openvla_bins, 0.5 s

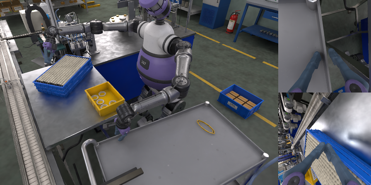R -620 -211 1267, -11 99 -10, 19 12 98, 0. L -107 233 1012, -21 66 72, -53 -70 48, 24. Camera 1699, 0 -77 -64

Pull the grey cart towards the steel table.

128 128 128 128 128 128 0 142 117 109 120 130 127 61
